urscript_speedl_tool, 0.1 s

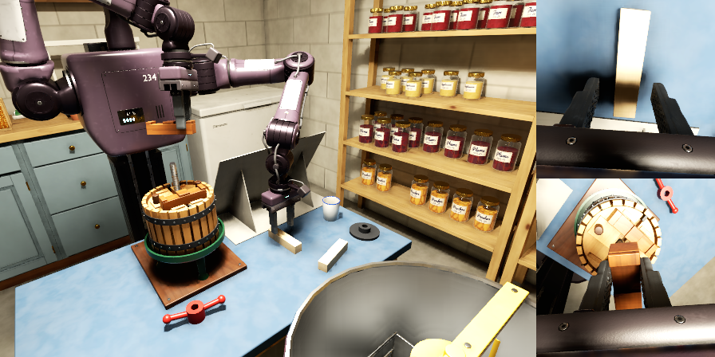R -204 178 723, -2 99 -16, -11 -16 -98, 27. L 18 526 810, 0 100 0, -78 0 -63, 52. Base. Camera 584, -2 41 91, 100 5 0

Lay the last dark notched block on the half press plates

speedl(in_tool([-0.051, -0.173, 0.162, -0.16, 0.21, -1.16]), a=5) # right
rq_move(254) # right
speedl(in_tool([0.000, 0.000, 0.000, 0.00, 0.00, 0.00]), a=5) # left
rq_move(134) # left
set_base([0.000, 0.000, 0.00])
